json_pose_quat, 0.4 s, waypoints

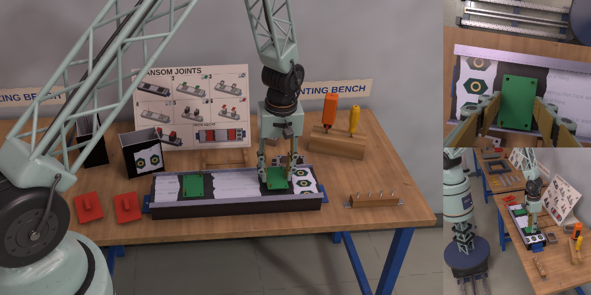R 749 -60 97, -1 0 -100, -68 73 0, 63. Base. Camera -130 -600 993, 60 52 -61, 64 -77 -3
{"arm": {"position": [0.749, -0.060, 0.097], "rotation": [0.003, 0.366, -0.930, -0.001], "gripper": 0.063}, "base": [0.000, 0.000, 0.000]}

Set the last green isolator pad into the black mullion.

{"arm": {"position": [0.749, -0.060, 0.087], "rotation": [0.002, 0.367, -0.930, 0.000], "gripper": 0.057}}
